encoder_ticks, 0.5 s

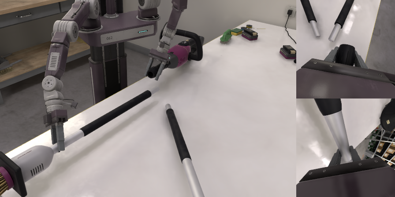R joints 40 88 48 94 16 -50, 617 -563 938, 70 -22 -68, 71 29 64, 33. L joints 3 61 141 129 46 -18, 316 53 950, 19 -54 -82, -87 -48 12, 56. Torso joints 832. Camera 1490 -708 1704, -71 45 -54, 53 85 1
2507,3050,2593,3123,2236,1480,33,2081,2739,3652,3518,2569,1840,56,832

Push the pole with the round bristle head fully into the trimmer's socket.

2492,3000,2580,2936,2270,1637,0,2079,2734,3659,3526,2567,1840,46,833
